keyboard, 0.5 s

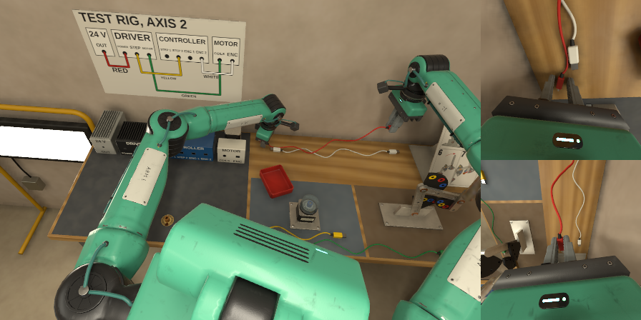R 504 636 650, 0 100 -1, -11 1 99, 12. L 133 847 761, 0 98 18, -43 16 -89, 26. Base. Camera 863, 3 79 62, 100 -4 0

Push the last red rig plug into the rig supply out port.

R> x12 L> a2 r1 s4 k3 x9
